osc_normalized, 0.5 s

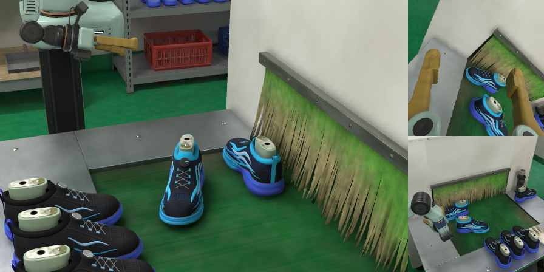R 332 119 267, 4 97 -24, 91 6 41, 100. Camera 1631 -173 710, -83 32 -46, 35 94 2

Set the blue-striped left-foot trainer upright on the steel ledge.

[0.101, 0.046, 0.043, -0.244, -0.447, 0.255, -1.00]
